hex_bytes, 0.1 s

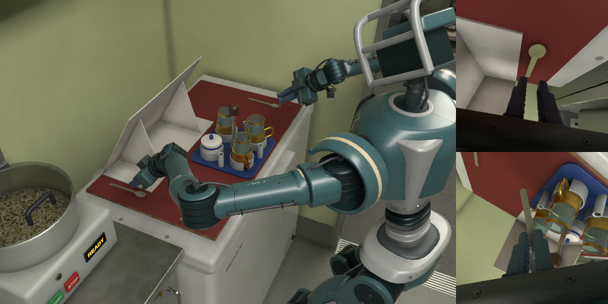R 175 812 1280, -68 65 34, 11 54 -83, 9. L -285 937 1014, -64 71 29, -43 -1 -90, 16. Base. Camera 1007, 0 63 78, 100 1 0

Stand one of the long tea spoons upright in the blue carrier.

79989F8238227D3974FFF800800800800800800D9C800800800
